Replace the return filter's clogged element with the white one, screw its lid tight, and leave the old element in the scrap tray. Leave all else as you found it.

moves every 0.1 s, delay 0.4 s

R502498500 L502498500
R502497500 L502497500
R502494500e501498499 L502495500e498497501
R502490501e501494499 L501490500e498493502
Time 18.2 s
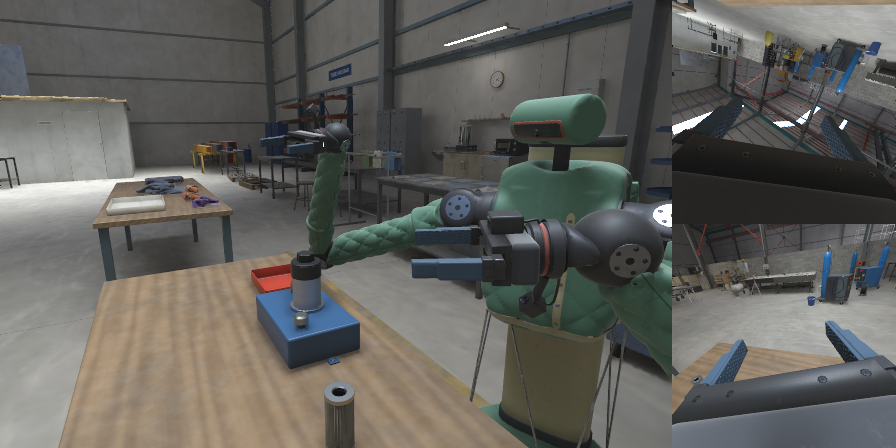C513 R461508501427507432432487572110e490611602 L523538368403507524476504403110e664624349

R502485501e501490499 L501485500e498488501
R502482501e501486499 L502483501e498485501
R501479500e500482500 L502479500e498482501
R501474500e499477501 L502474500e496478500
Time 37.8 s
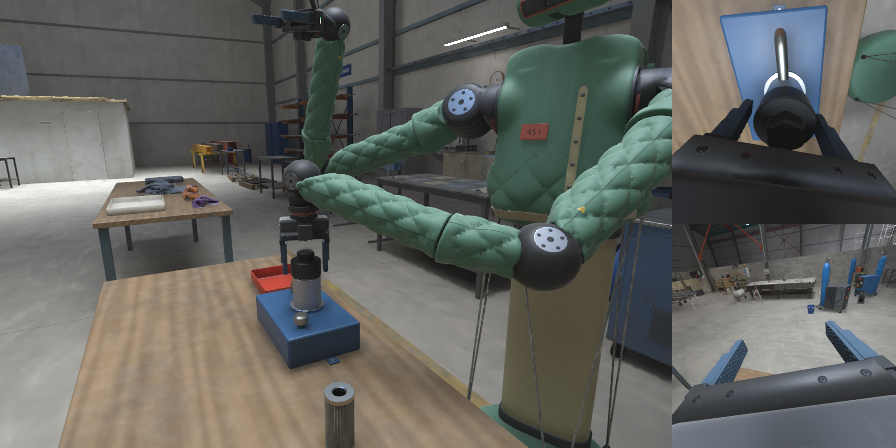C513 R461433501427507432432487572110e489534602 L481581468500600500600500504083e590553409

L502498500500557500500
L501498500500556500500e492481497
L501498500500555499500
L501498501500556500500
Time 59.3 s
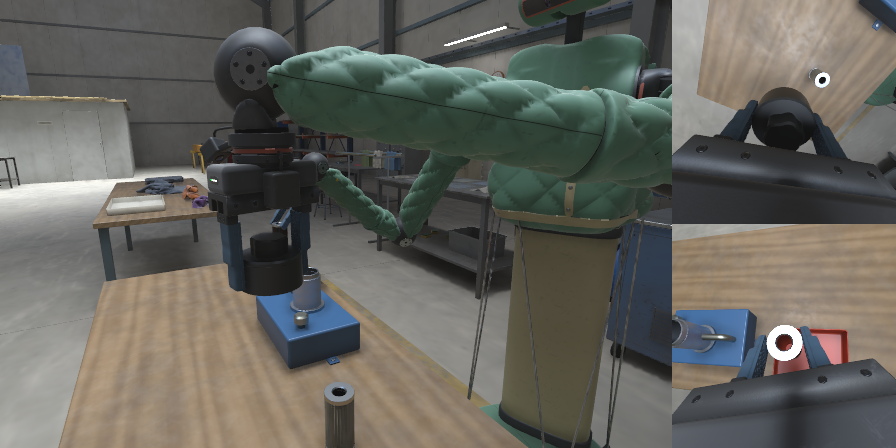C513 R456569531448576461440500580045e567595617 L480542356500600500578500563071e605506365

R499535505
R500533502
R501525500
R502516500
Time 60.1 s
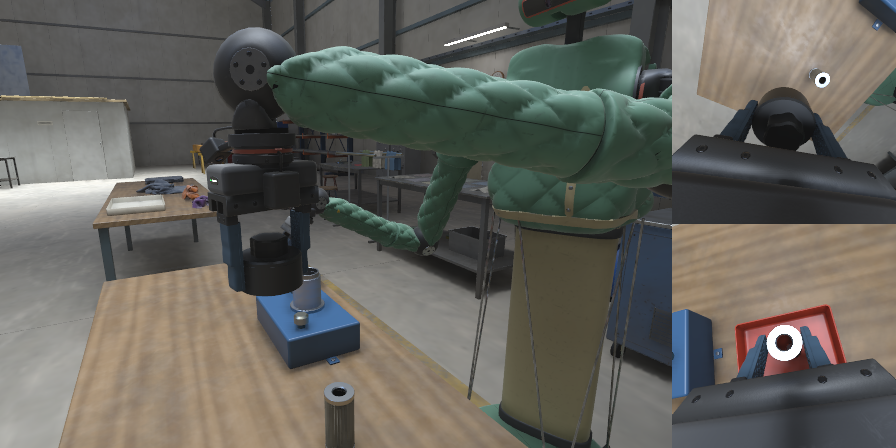C513 R451596542440576473459500591045e587603612 L480542356500600500578500563071e605506365

R501500500500500499540
hold
hold
R502499500
hold
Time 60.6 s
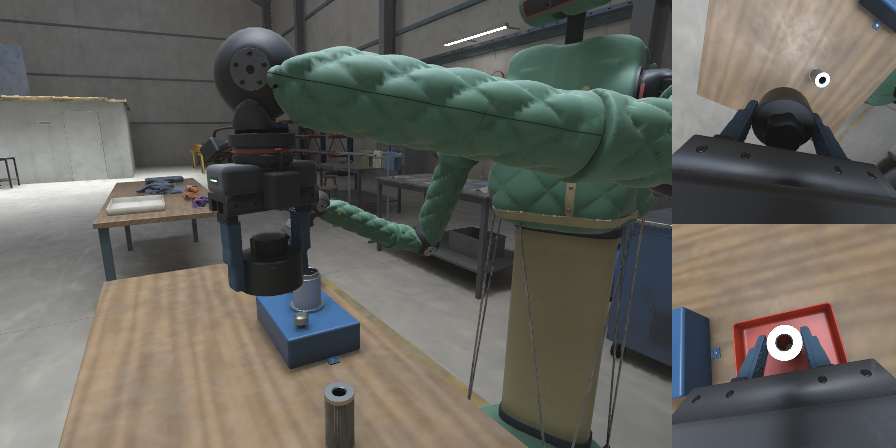C513 R451597542440575473459500591045e588603612 L480542356500600500578500563071e605506365

hold
R504489501
R507474503
R511464498500499501500
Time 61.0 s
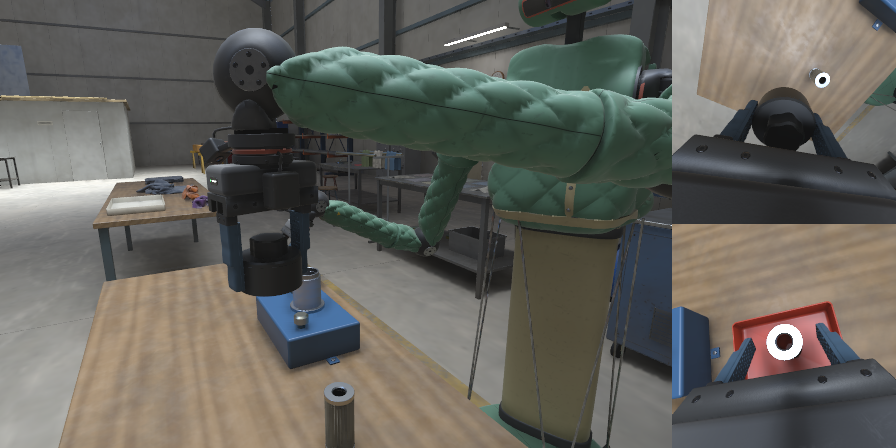C513 R451597542441576473459500591085e588603612 L480542356500600500578500563071e605506365

R514464487500496500500
R515470473500494500500
R516477460500493500500
R517482450500493501500e473504482
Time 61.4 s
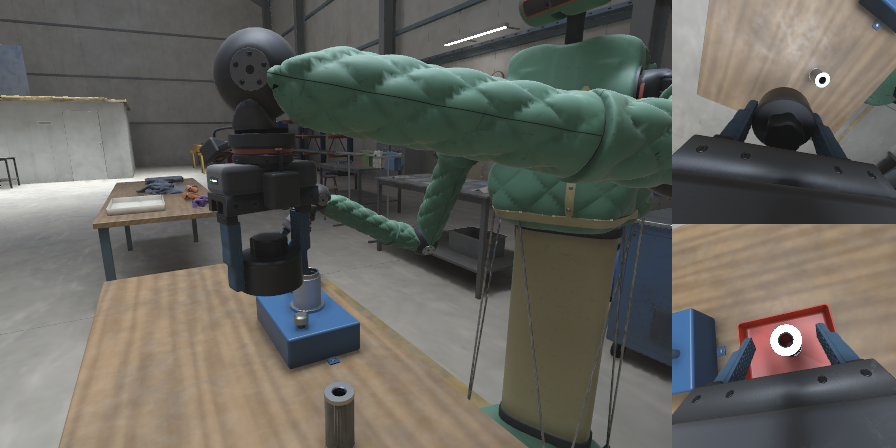C513 R453590543441576473459500591085e587602613 L480542355500600500578500563071e605506365

R517483448500492501500e471505478
R518483448499492500500
R518483448499492500500
R518483448500492500500
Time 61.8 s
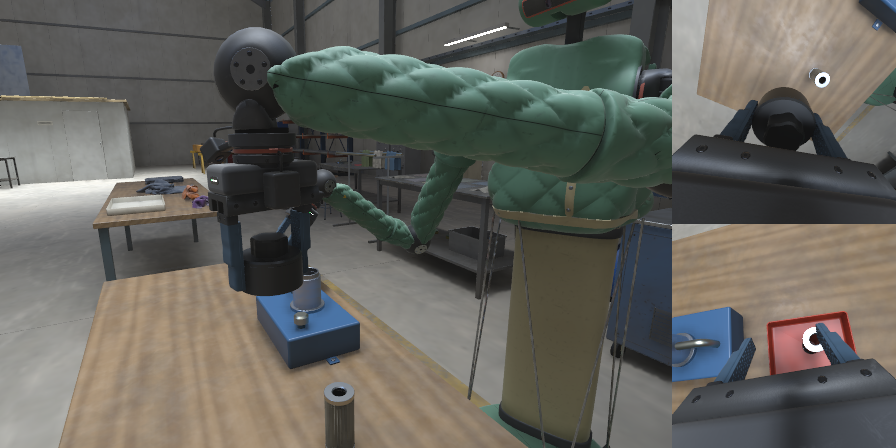C513 R459579529443576468451500587085e579601613 L480542355500600500578500563071e605506365

R518484447500492500500
R518486448499492500500
R519487447499492500500e471503465
R519489447499492500500e473504462
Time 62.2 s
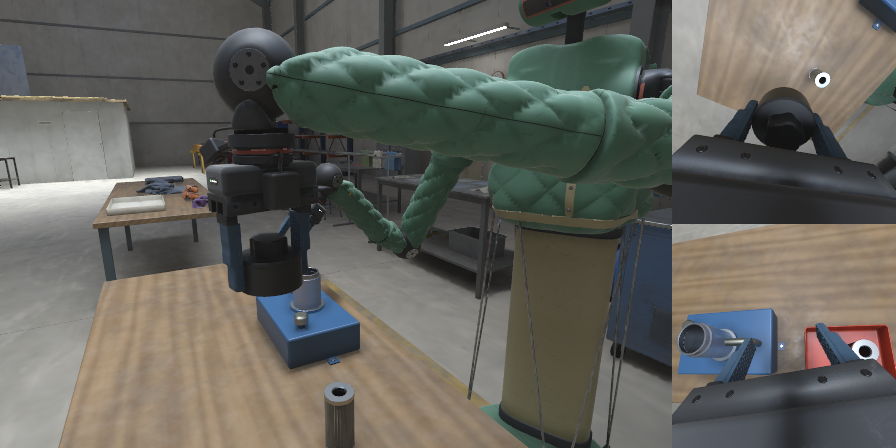C513 R466573506446575462442499581085e568603604 L480542355500600500578500563071e605506365

R519492446499492500500e475503461
R518495447499492500500e478503461
R519497446500492500500e481503459
R519501447500492501500e485503460
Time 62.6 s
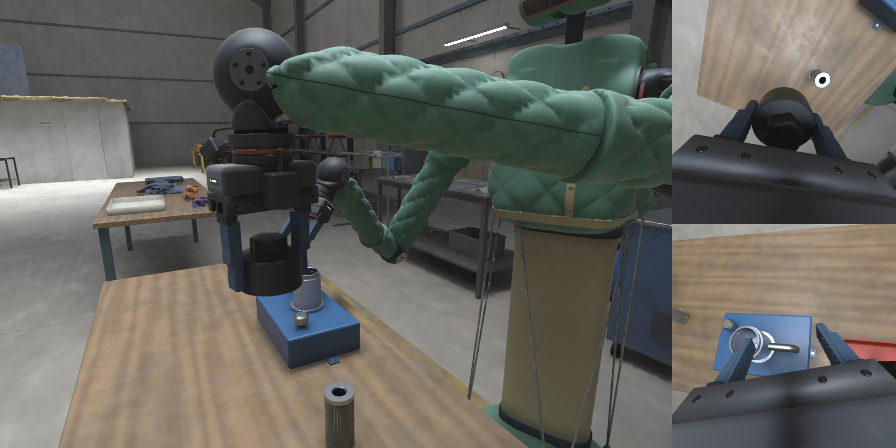C513 R472568484451575456433500574085e555604593 L480542355500600500578500563071e605506365

R519503447499492501500e489504461
R518506448499492500500e492504462
R518509448499492500500e495503461
R518511448499492500500e498503463
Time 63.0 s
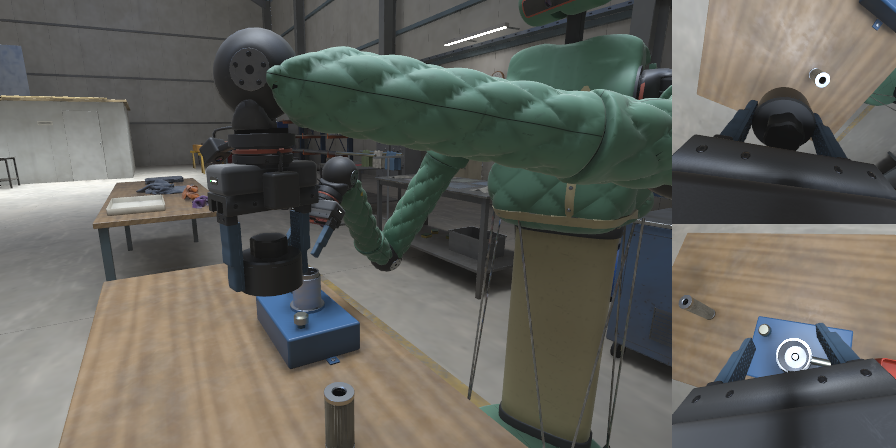C513 R479567460456575451425499566085e545605578 L480542355500600500578500563071e605506365

R519513449499493500500e499503464
R518514450499493500500e500503465
R518516449499492500500e501502464
R518516449499492500500e502501464
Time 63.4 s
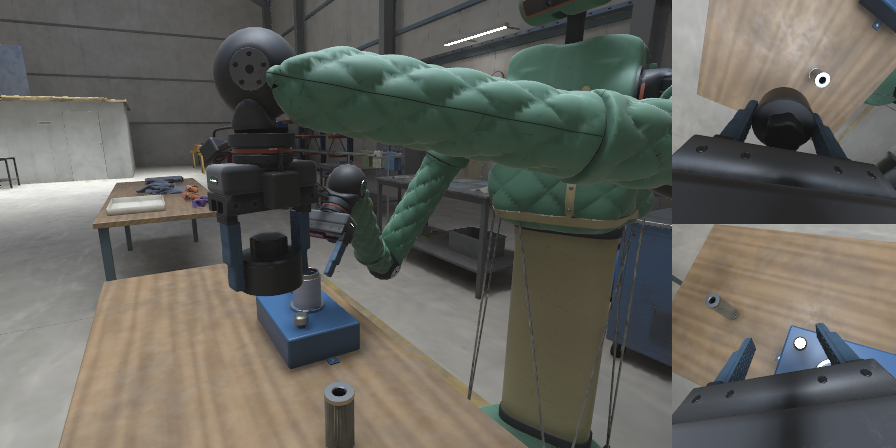C513 R486571437461574445418499557085e542607562 L480542355500600500578500563071e605506365

R518515450499492500500e502500464
R518515451499492500500e502499465
R518515450499492500500e502498464
R516514454499493501500e502498466
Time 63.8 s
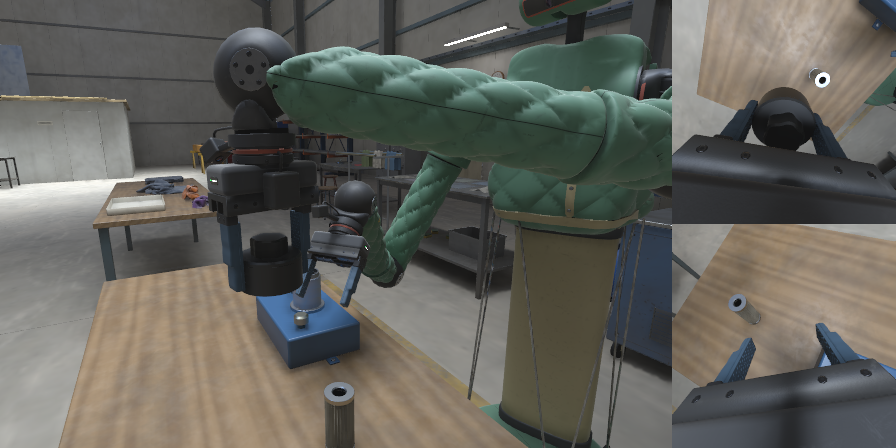C513 R492578415468574441412500548085e542608548 L480542355500600500578500563071e605506365

R513511463500495500500e502498472
R509507477500497500500e501498480
R505502490499498500500e501498490
R502499499
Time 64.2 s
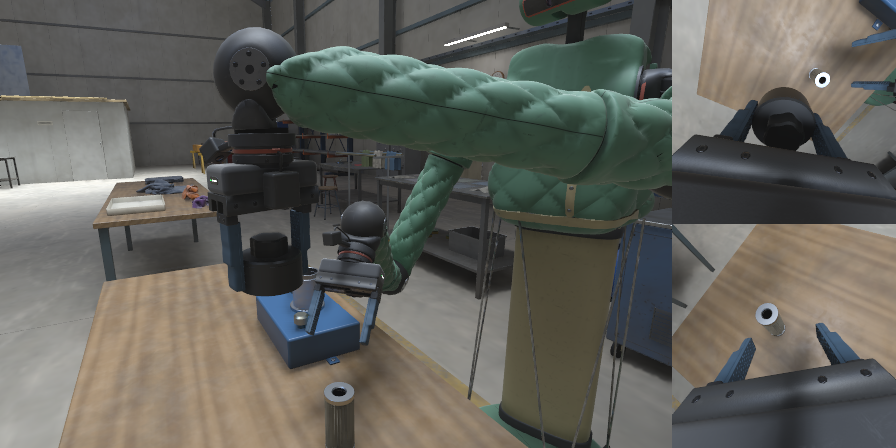C513 R499585393475574437407500537085e542608534 L480542355500600500578500563071e605506365

hold
hold
R498507492500500500485
R495516485
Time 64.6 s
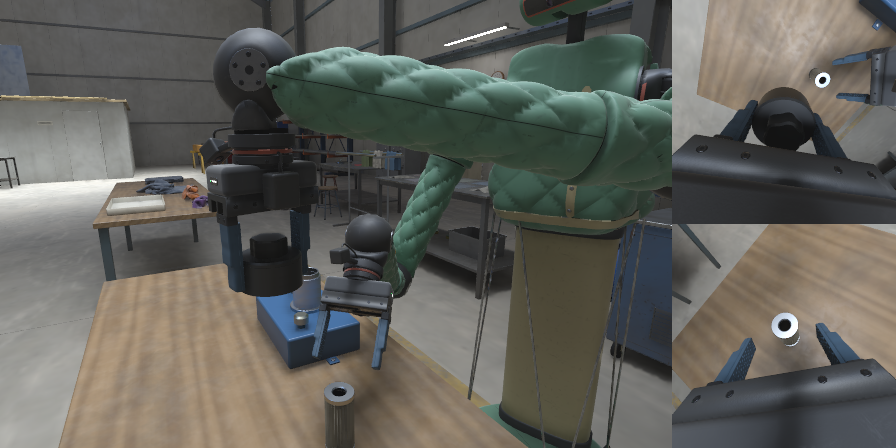C513 R501588385477573436406500533085e543607527 L480542355500600500578500563071e605506365

R495518483
R496516486
R497512489
R499509492
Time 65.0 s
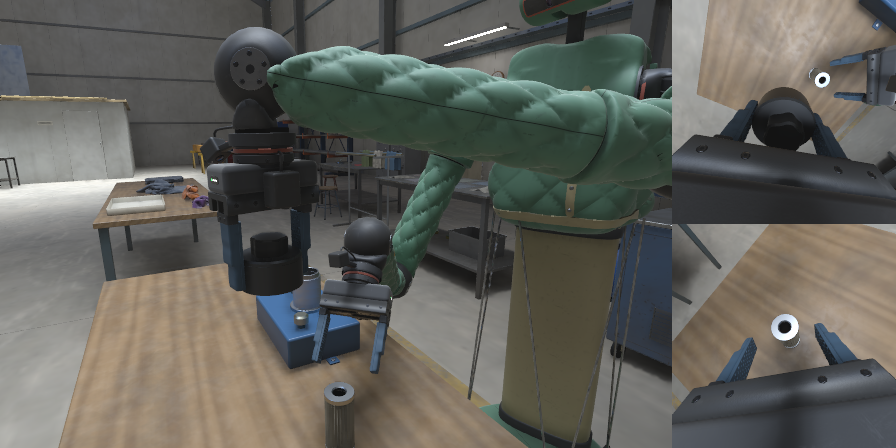C513 R501590382477573436406500533072e543607526 L480542355500600500578500563071e605506365

R500503496
R501500499
hold
R502498500500500500460
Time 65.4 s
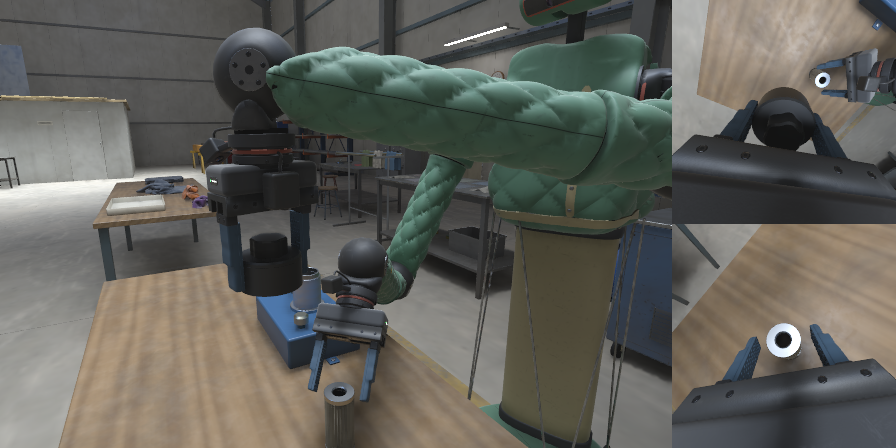C513 R498597377477573436406500533070e544607523 L480542355500600500578500563071e605506365

R502498500500500500460
R501498500500500500460
R501498500500500501460
R501498501500500501460
R502498501500500500490
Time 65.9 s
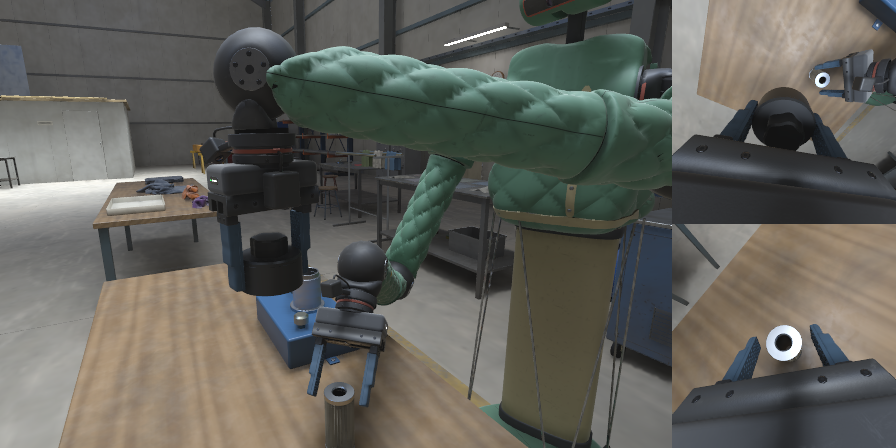C513 R498598376477573436406500533070e544607523 L480542355500600500578500563071e605506365

R501496500500500500490
R501485500500500500490
R501472500
R502468500e482489489
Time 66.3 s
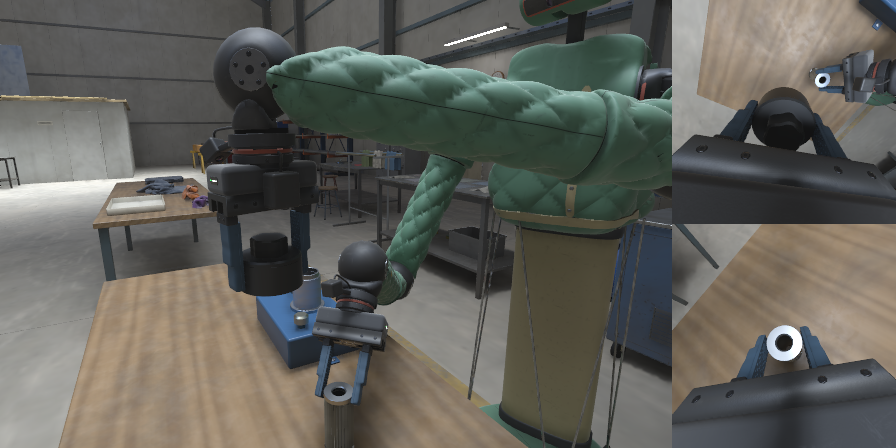C513 R498598376477573436406500533045e544607523 L480542355500600500578500563071e605506365

R502472500e474485494
R501483501e480488497
Re491494496
R502498500
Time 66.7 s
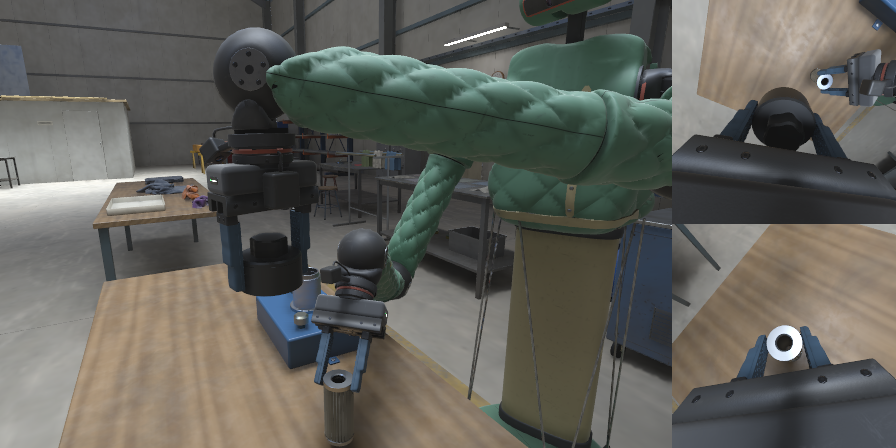C513 R498591376477573436406500533045e542606521 L480542355500600500578500563071e605506365

hold
hold
hold
R498488512500501500500
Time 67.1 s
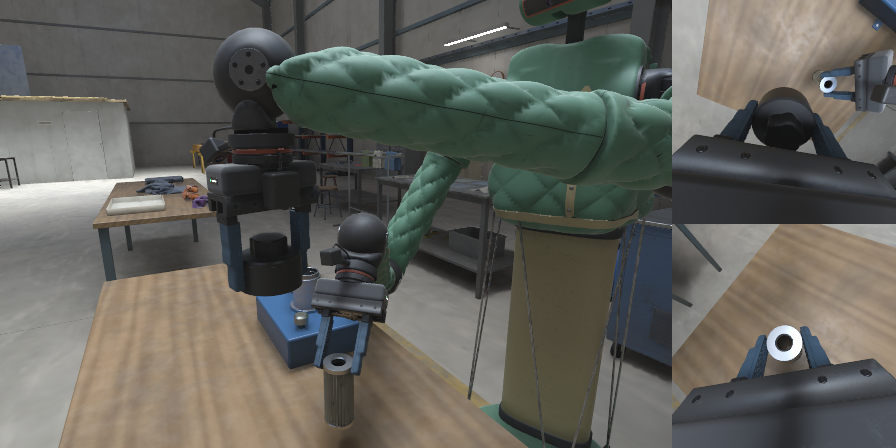C513 R498585376477573436406500533045e535602521 L480542356500600500578500563071e605506365

R495478525500503500500
R493471534500503500500
R493467538500504500500
R492466540500504500500e490496515
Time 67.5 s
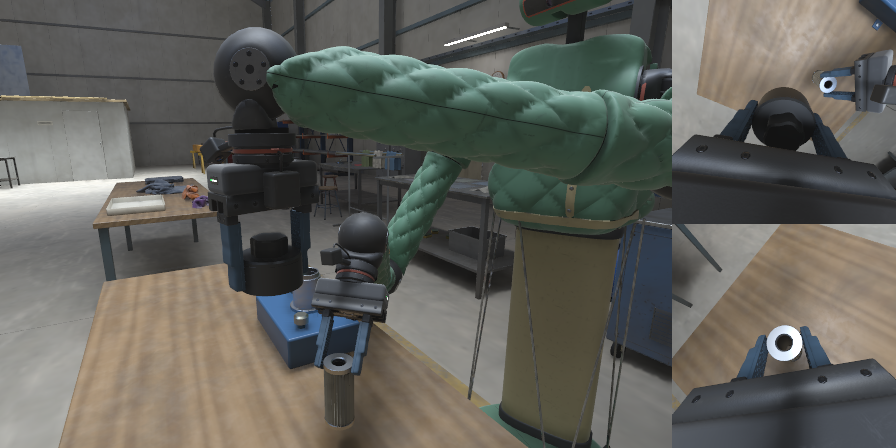C513 R498585376477573436406500533045e535602521 L480542355500600500578500563071e605506365

R492468541500504500500e491496515
R492470541501504500500e490495517
R492471542501504500500e489495518
R491472544500504501500e490495521
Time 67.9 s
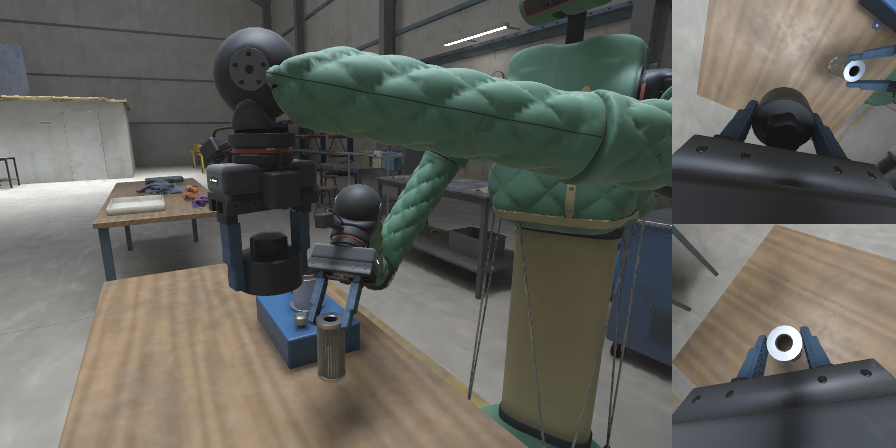C513 R495573391474573437408500539045e531601528 L480542356500600500578500563071e605506365

R491474545500504500500e491495523
R491476546500504500500e492495525
R491480548500504500500e494496528
R491486547500504500500e497497530
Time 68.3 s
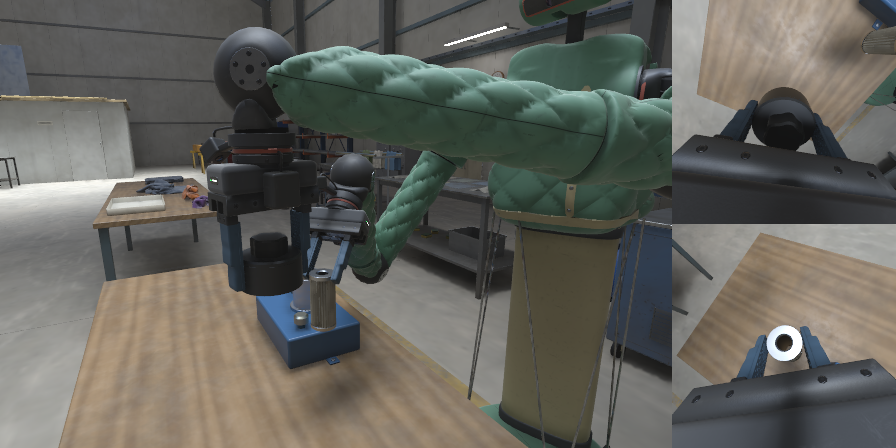C513 R491561409470573439410500544045e528600537 L480542355500600500578500563071e605506365

R491491546501504500500e500498533
R490495548501504500500e503499538
R489499550500504500500e508499542
R490502551500504500500e512500543
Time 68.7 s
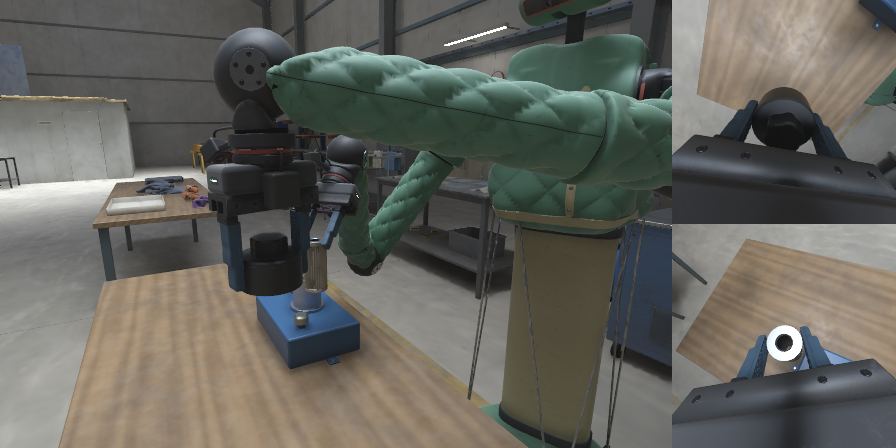C513 R487552429467573440413500549045e525598550 L480542356500600500578500563071e605506365

R490503550500504501500e515500542
R493505540e515500534
R495506529
R497504516
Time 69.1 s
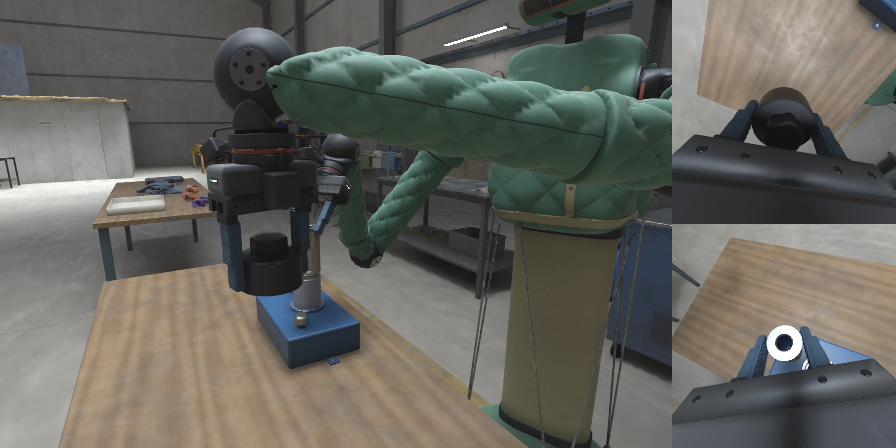C513 R483551450464573443416500554045e527597567 L480542356500600500578500563071e605506365

hold
hold
hold
R502503500
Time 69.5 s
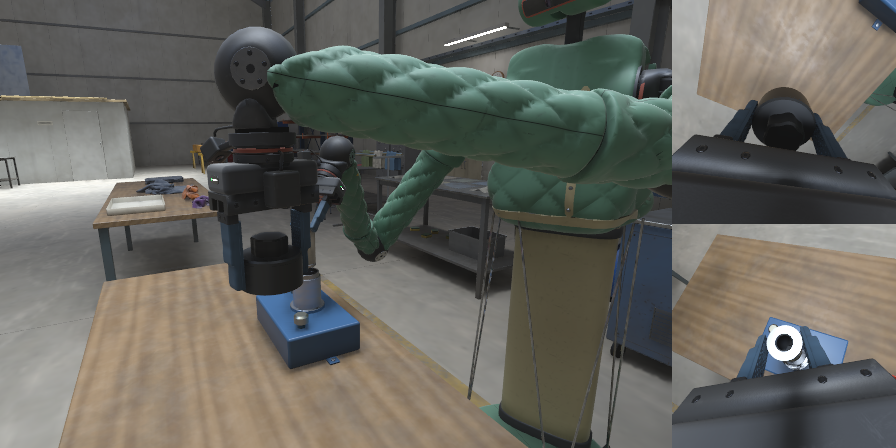C513 R480554466462573443417500556045e535598583 L480542356500600500578500563071e605506365

R502509501
R502512501
R502513500
R502519500
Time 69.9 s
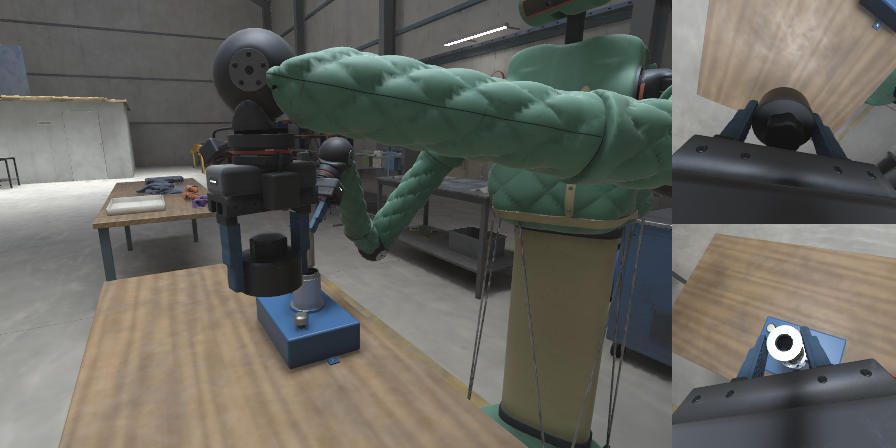C513 R480554466462573444417500556045e535597585 L480542355500600500578500563071e605506365

R502525500
R501528501e519508504
R501527501500501500500e518508503
R502521500e512505502
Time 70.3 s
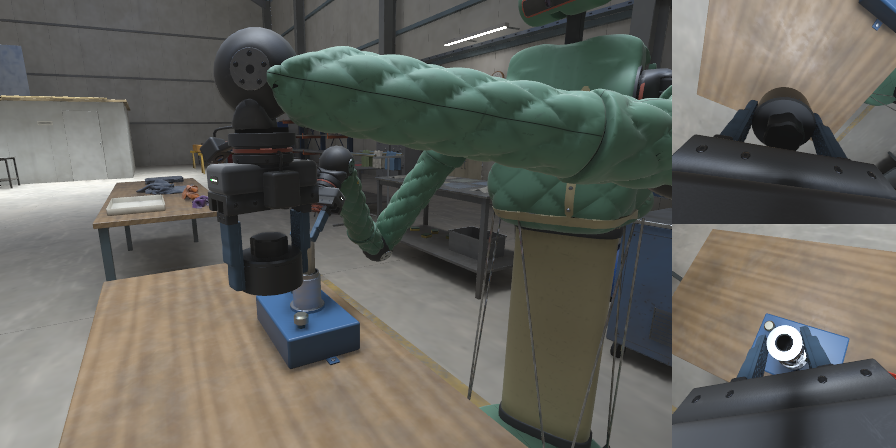C513 R480561466462573444417500556045e539599587 L480542356500600500578500563071e605506365

R502514500e507502501
R501511500e506502500
R501510501e505502499
R501506501
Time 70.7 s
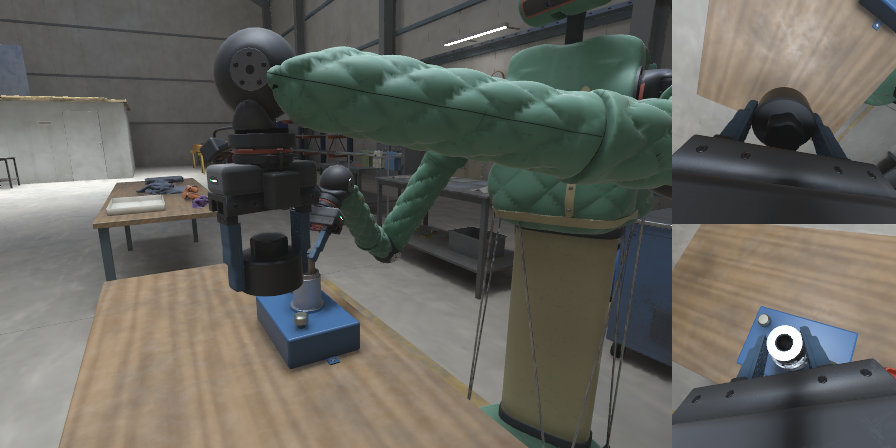C513 R480573466461573444418500557045e548602591 L480542355500600500578500563071e605507365

hold
hold
hold
R501499500501500500530 L501498501
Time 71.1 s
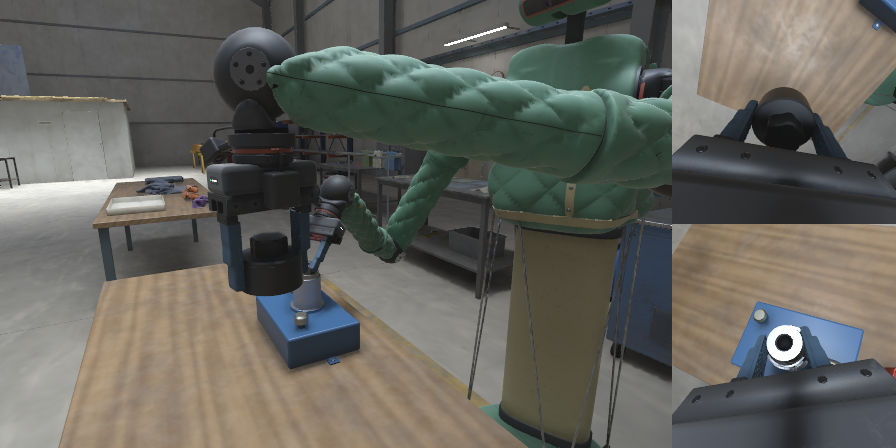C513 R480578466461573444418500557045e552603592 L480542355500600500578500563071e605506365

R502498501 L501498503
R507489509 L501501516
R510478518 L501505531
R506474525 L501507544
R498478528 L502508549e491518512
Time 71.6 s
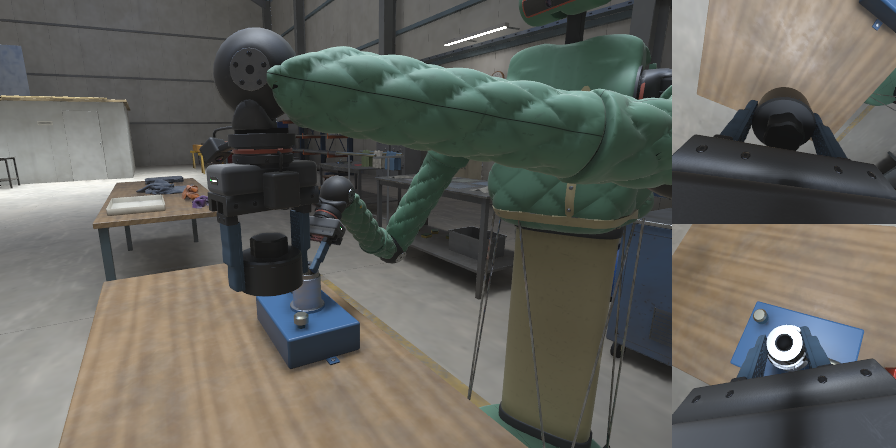C513 R480578466461573444418500557045e552603592 L480542356500600500578500563071e605506365

R486484530 L501509551
R475490533e496490517 L501510551
R468491536e496490517 L501510552
R467491538 L501510551500501500500
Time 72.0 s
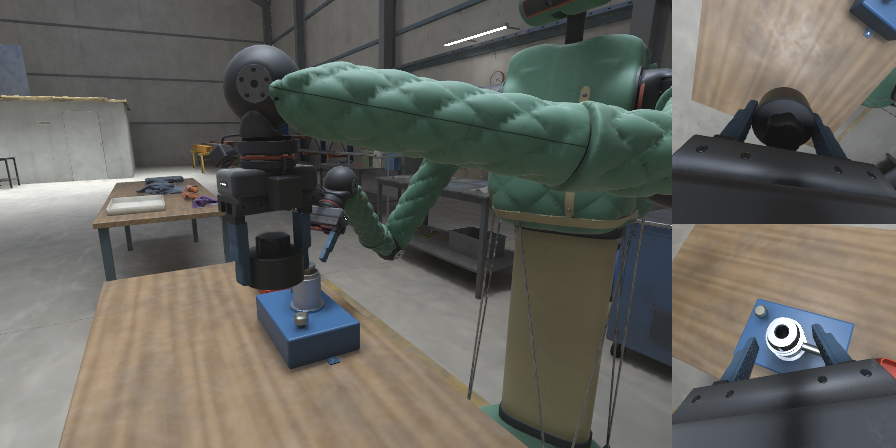C513 R482572473461574444418500557075e552601597 L480544367500600500578500563071e605510366

R467491539 L501509551
R467491539 L501508551
R466490539 L502509551
R467491538e494490510 L501510550
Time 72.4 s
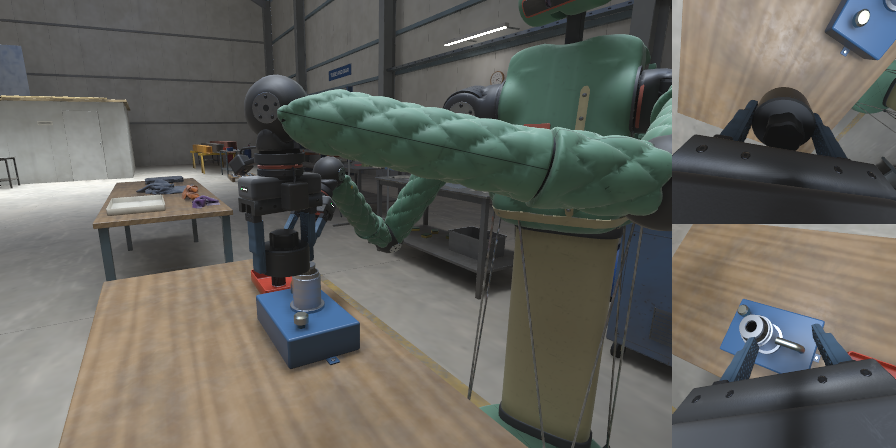C513 R473567487462574444417500556075e551596606 L480549389500600499578500563071e603517370

R473493531 L501509550
R479494524 L501510551
R490495513 L501509551
R498497505 L501509552
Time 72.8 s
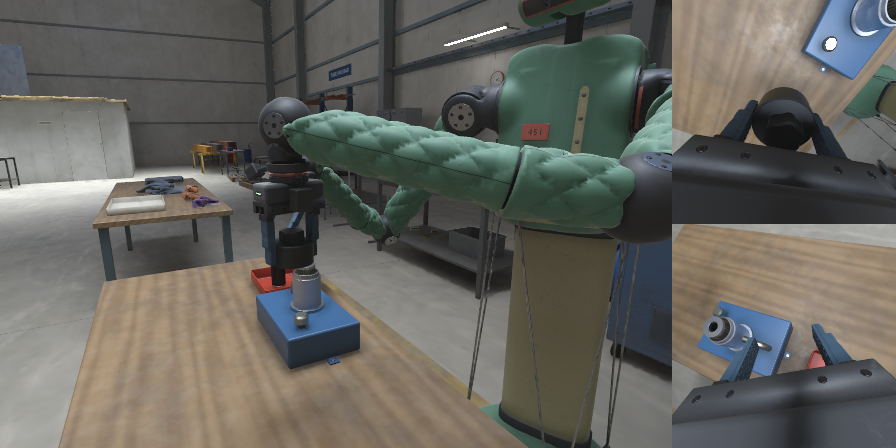C513 R458564504462574444417500556075e550590614 L480554411500600499578501562071e600523375

L502509551
L502509550e483513529
L501510551
L501511550501501500500
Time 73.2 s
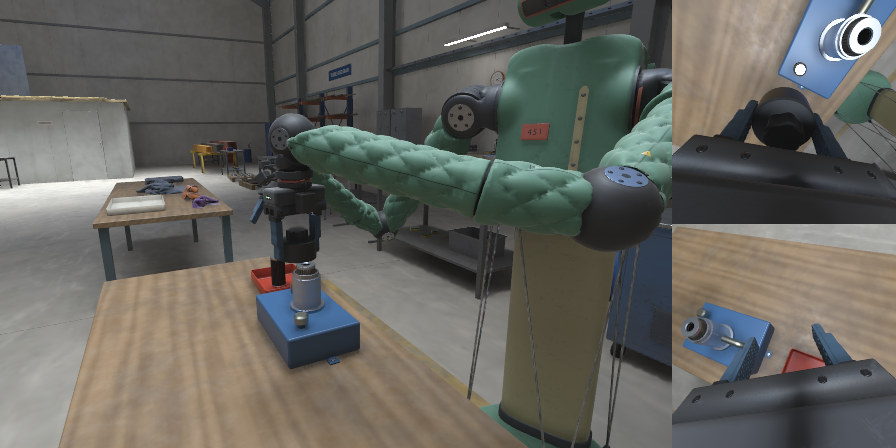C513 R449562515462574444417500556075e550588617 L480559433500600499578500562071e595528383

L501515541
L501520533
L502525518
L502525506
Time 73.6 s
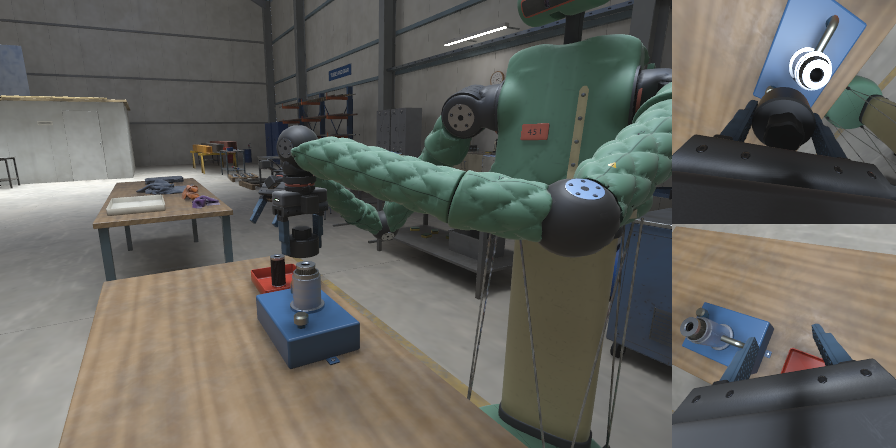C513 R449562515461574444418500557075e550588617 L481564455500600499578500562071e589533394

L501519499
L501512499
L502508500
L502507501
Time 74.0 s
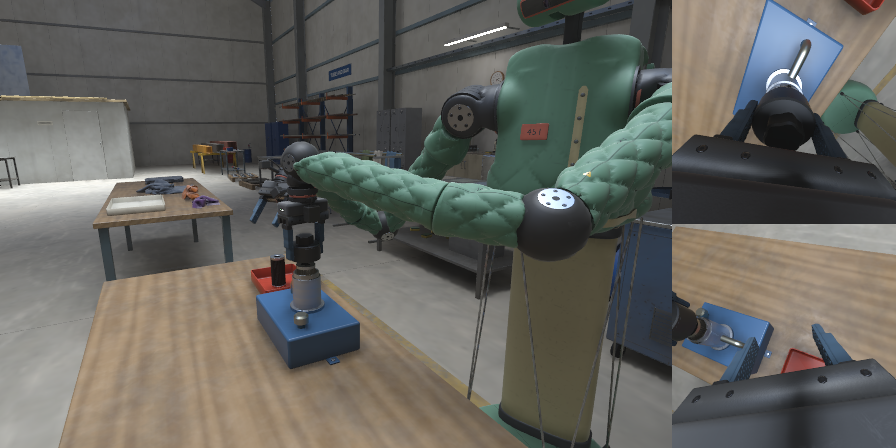C513 R449562515461574444418500557075e549588617 L481573469500600500579500562071e586538401

hold
hold
hold
L501502500500523500500
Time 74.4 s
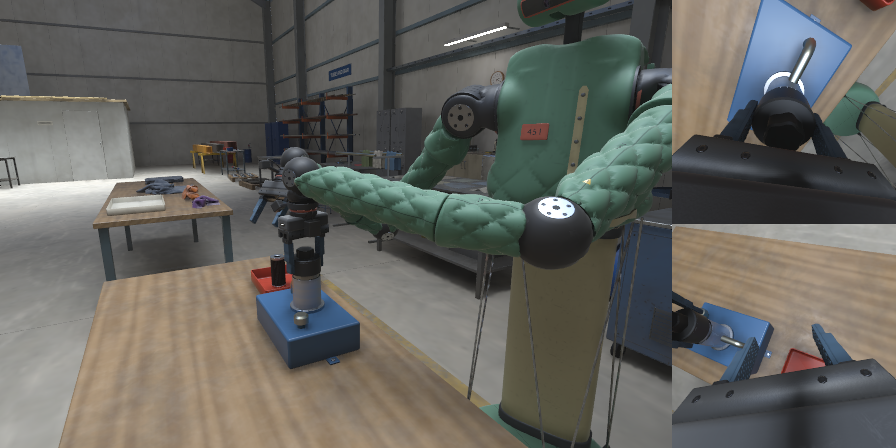C513 R449562515461574444418500557075e550588617 L481580469500600500579500562071e588541402

R501498500 L501502500500546500500
L501502500500555500500
L501502500499556501500
L501502500499558501500e494485498
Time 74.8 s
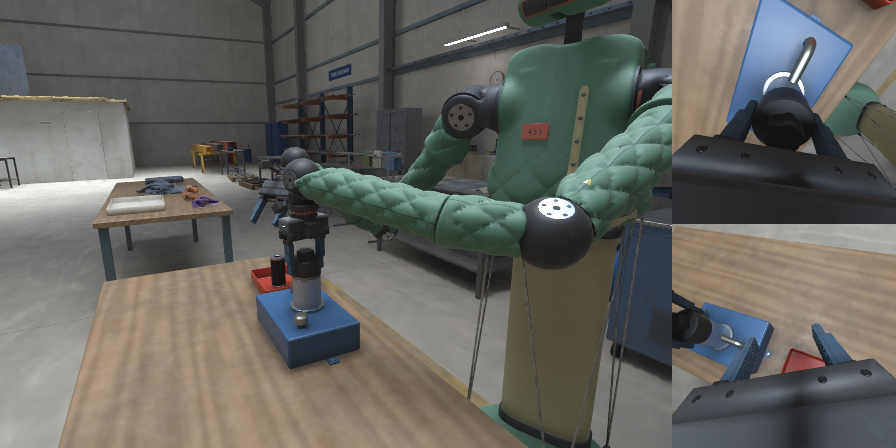C513 R449562515461574444418500557075e550588617 L481580469500600500579500562071e588541402

L500501500500558500500
L500501500500558500500
L500501500500556501500
L500501500500557501500
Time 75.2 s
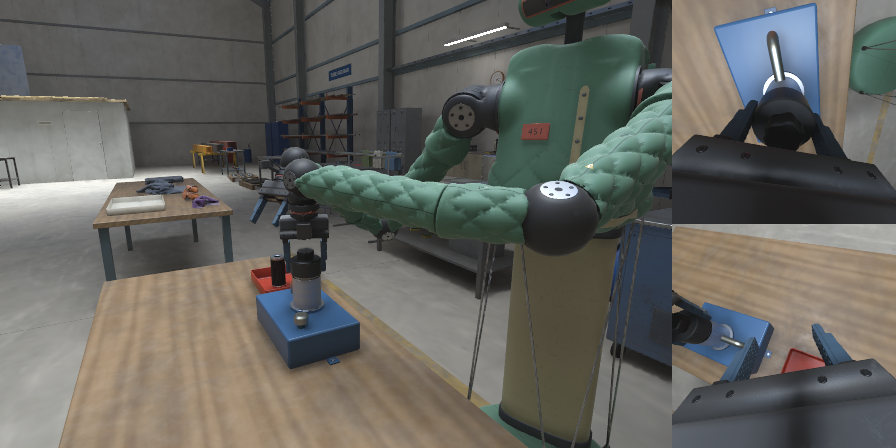C513 R449562515461574444418500557075e549588617 L481580469500600500600500493071e586533398

L500501500500557501500
L499501501500558501500
L499501501500556501500e494491504
L499501501500557501500
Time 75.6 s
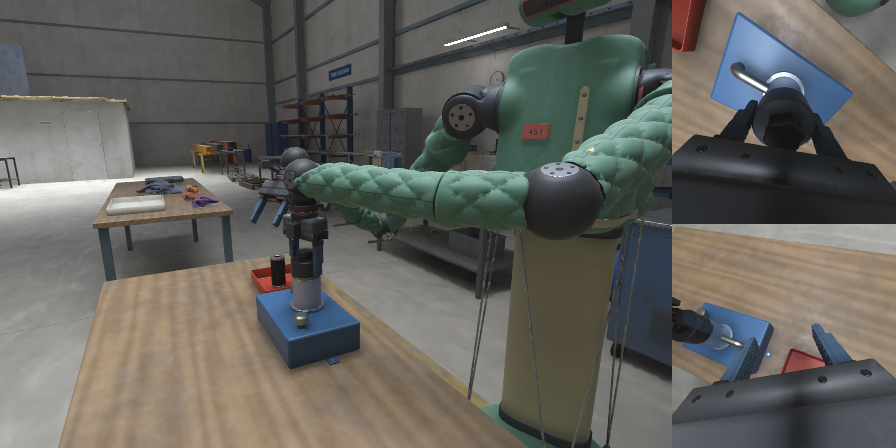C513 R449562515461574444418500557075e549588617 L482580468500600500561500421071e585526396

L499501501500557501500
L499501502500557500500
L500501502500557500500
L500501502500558500500e495494505
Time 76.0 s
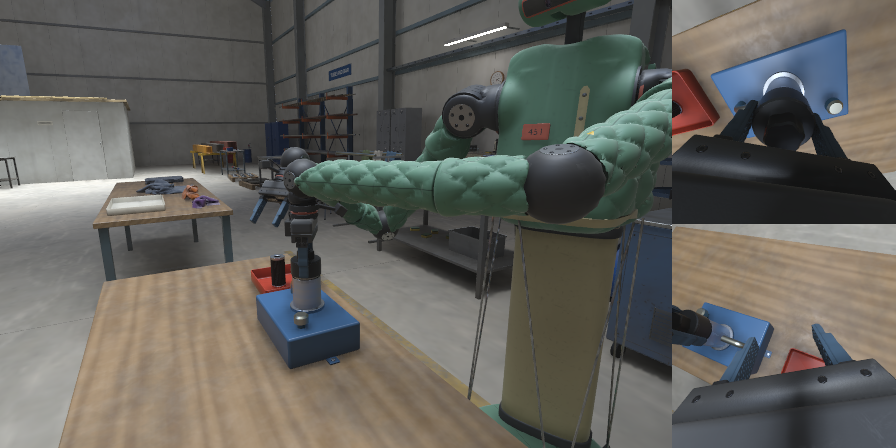C513 R449562515461574444418500557075e549588617 L482580468500600500482500402071e584520394

L500501502500558500500
L500501502500556500500
L500501502500558500500
L501501502500557500500
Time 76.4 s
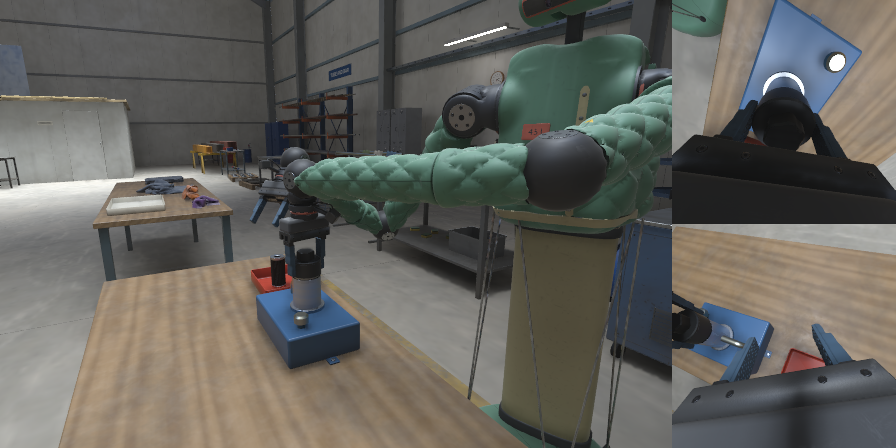C513 R449562515461574444418500557075e549588617 L481580468500600500416500446071e583514393

L501500502500557500500
L501500502500557500500
L501500502500556500500e495500507
L501500502500558500500
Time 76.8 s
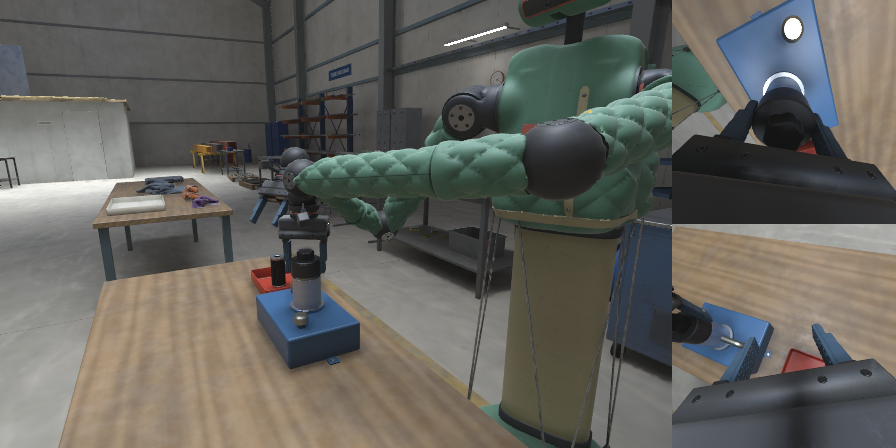C513 R449562515461574444418500557075e549588617 L481581468500600500404500527071e582510393

L501500502500558500500
L501500502500557500500
L502500502500553500500
L502500501500534500500
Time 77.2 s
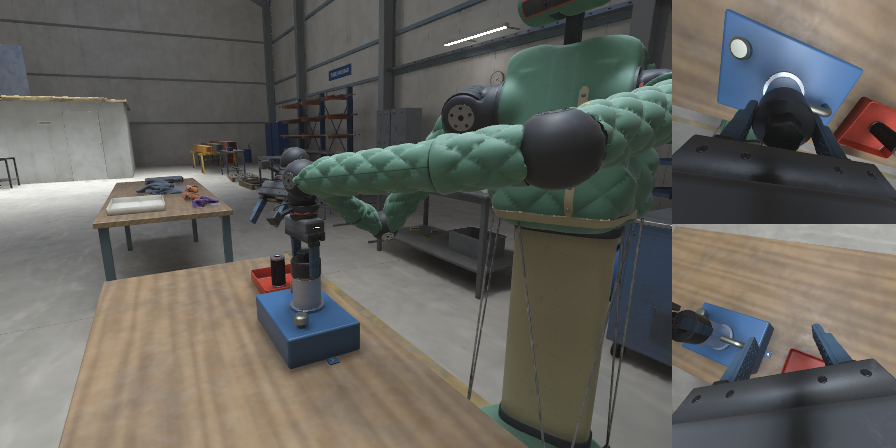C513 R449562515461574444418500557075e549588617 L481581468500600500455500589071e582507393

L501500501500513500500
hold
hold
L501500501500500500514
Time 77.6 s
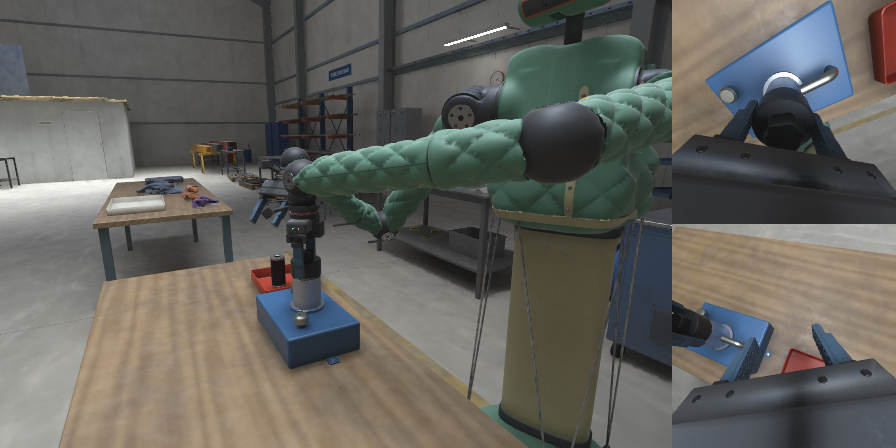C513 R449562515461574444418500557075e549588617 L481581468500600500535500594071e581505393

L501500501500500500512
hold
hold
L503498500499497501500
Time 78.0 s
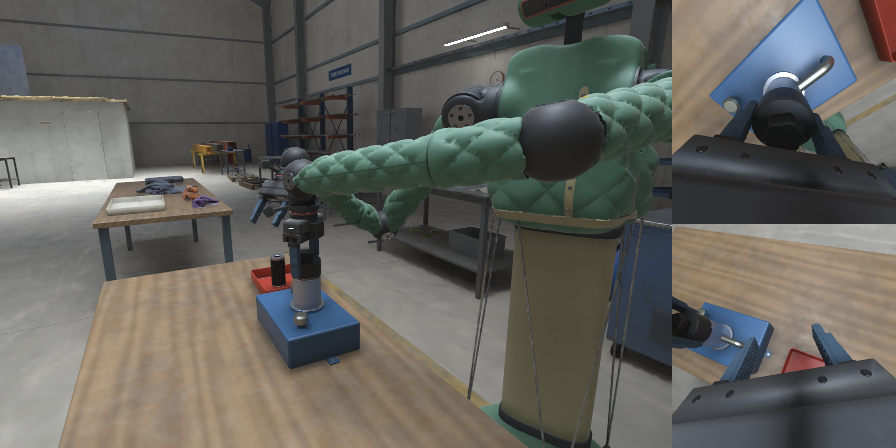C513 R449562515461574444418500557075e549588617 L481581468500600500545500589071e581504393

L503498500500477501500
L502498500500456500500
L501498500500446500500
L501498501500445500500e498512507
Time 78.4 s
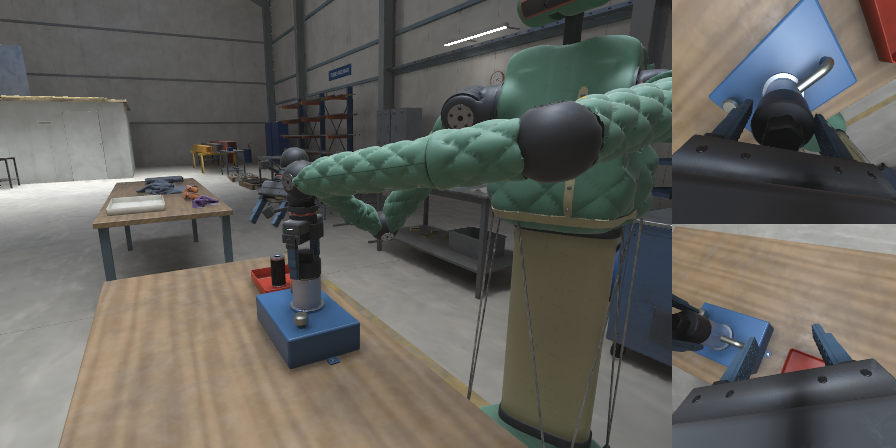C513 R449562515461574444418500557075e549588617 L481581469500600500545500589083e581505393

L501499500500443500500
L502499500500444500500
L502499500500444501500
L502498500500443501500
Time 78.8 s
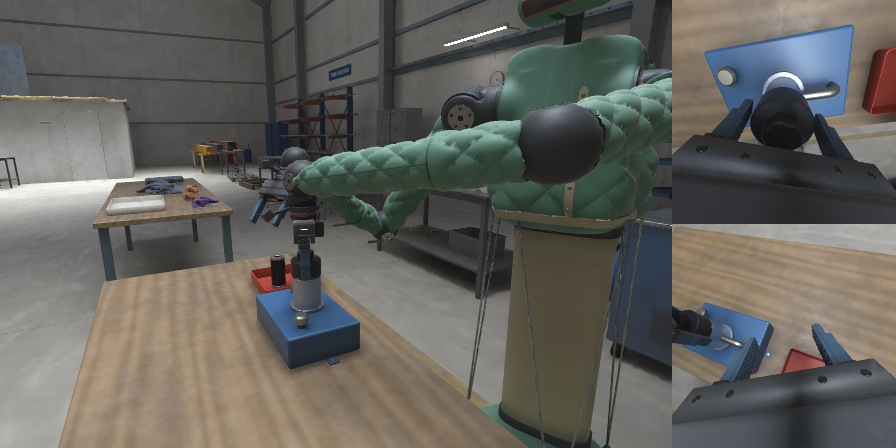C513 R449562515461574444418500557075e549588617 L481581469500600499483501598083e581505393

L501498500500443501500
L501498501500443501500
L502498501501444500500e499514506
L502499500501444500500
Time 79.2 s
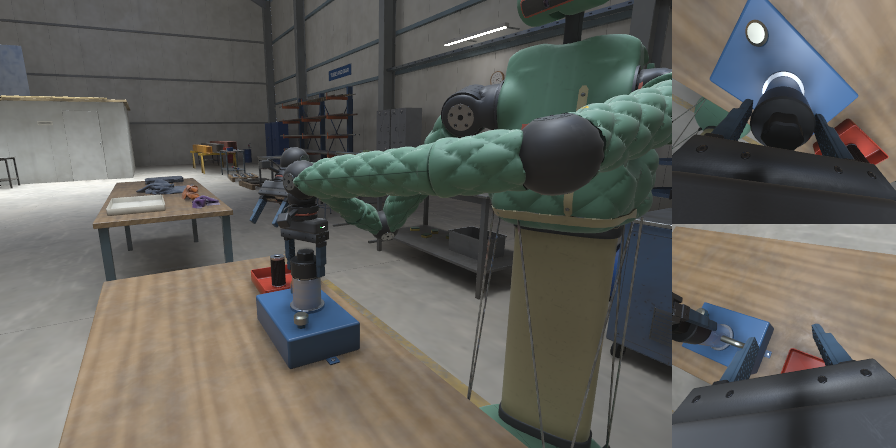C513 R449562515461574444418500557075e550588617 L481581468500600499416500554083e582509393

L501499500500443500500
L501498500500445500500e498513508
L502499501500445500500
L502499500500444501500
